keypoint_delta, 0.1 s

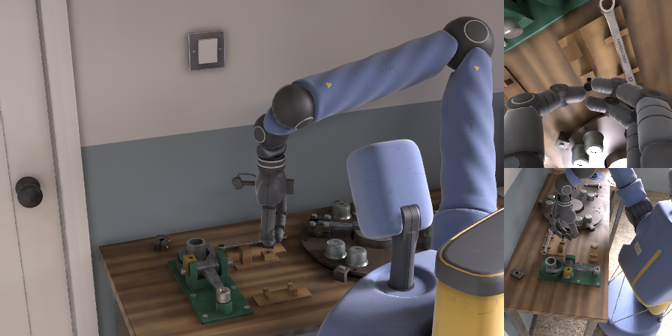R 35 827 1571, 0 100 0, 16 0 99, 3, tips 0 -15 159, 15 13 161, -15 8 159. Camera 877, 0 38 92, 100 1 0

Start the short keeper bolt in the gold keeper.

R497490498500501504498501496t500503498i500495498m500500500
